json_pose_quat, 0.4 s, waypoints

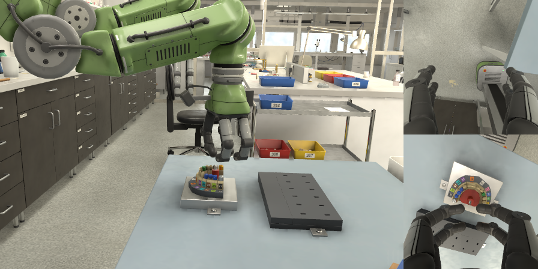R 520 -110 75, 0 0 -100, -26 97 0, 18, tips 18 -17 131, 18 17 131, -18 17 130, -18 -17 131. L 453 332 157, 0 0 -100, 0 -100 0, 126, tips 18 74 147, 18 -74 147, -18 -74 147, -18 74 147. Base. Camera 413 -821 298, 8 97 -24, 100 -8 2
{"right": {"position": [0.520, -0.110, 0.075], "rotation": [0.001, -0.132, 0.991, -0.001], "gripper": 0.018, "thumb": [0.018, -0.017, 0.131], "index": [0.018, 0.017, 0.131], "middle": [-0.018, 0.017, 0.130], "ring": [-0.018, -0.017, 0.131]}, "left": {"position": [0.453, 0.332, 0.157], "rotation": [0.000, -1.000, 0.000, 0.000], "gripper": 0.126, "thumb": [0.018, 0.074, 0.147], "index": [0.018, -0.074, 0.147], "middle": [-0.018, -0.074, 0.147], "ring": [-0.018, 0.074, 0.147]}, "base": [0.000, 0.000, 0.000]}

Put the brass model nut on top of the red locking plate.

{"right": {"position": [0.521, -0.110, 0.085], "rotation": [0.000, -0.132, 0.991, -0.001], "index": [0.018, 0.017, 0.130]}}
